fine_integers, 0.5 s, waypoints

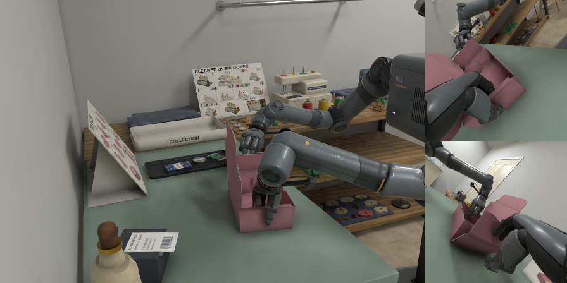R 603 -128 83, 34 51 -79, 37 69 62, 50, tips 17 14 123, 27 79 125, 6 80 124, -13 40 67. L 626 167 38, 11 3 -99, 10 99 4, 3, tips 18 -36 122, 24 -56 122, 6 -56 121, -14 -43 57. Base. Camera 864 1033 581, -11 -94 -33, -99 14 -5
60250,-12831,8334,7101,26898,9098,4956,1663,1357,12332,2650,7934,12474,560,7992,12442,-1310,4029,6699,62632,16695,3835,1608,30273,472,314,1838,-3646,12202,2441,-5642,12216,560,-5578,12098,-1361,-4347,5665,0,0,0

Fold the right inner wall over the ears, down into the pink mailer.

61279,-5903,8422,5363,27692,9376,5016,1680,1387,12331,2689,8048,12472,560,8002,12418,-1312,4028,6725,62654,16741,3122,1562,30347,399,5,2074,-5939,11211,2340,-4541,11740,560,-4733,11609,-1356,-4259,5692,0,0,4
